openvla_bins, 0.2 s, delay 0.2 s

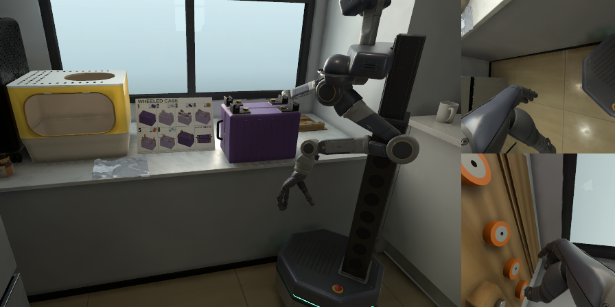R 423 -266 2137, 63 55 55, -39 -38 84, 44, tips 15 6 124, 15 87 125, 6 44 74, -10 40 66, -21 39 60. L 264 202 1244, 22 97 -5, 81 -21 -55, 96, tips 15 12 123, 21 -106 124, 4 -106 125, -13 -107 122, -28 -104 102. Base. Camera 1392, 3 -91 -41

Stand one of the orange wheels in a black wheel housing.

129 136 132 128 128 128 117 128 128 128 128 128 128 128 128 128 128 128 128 128 128 128 128 128 128 128 128 128 255 128 128 128 128 128 128 128 128 128 128 128 128 128 128 128 128 128 128
